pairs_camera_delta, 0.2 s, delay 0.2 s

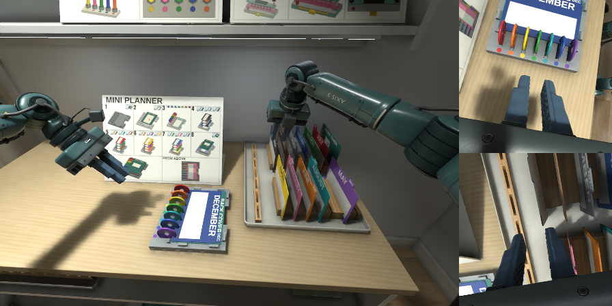R 159 -54 638, -8 64 77, 99 11 1, 24. L -271 56 494, 59 67 45, -4 58 -81, 15. Base. Head -6 35. Camera 491, 0 -82 -57

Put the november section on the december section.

R: position x=+71 y=-31 z=+31 rotation rx=+4.4 ry=+4.5 rz=-4.1 | L: position x=+0 y=+0 z=+0 | base forward=+0 left=+0 turn_left=+0.0 | head pan=+0.1 tilt=+0.0
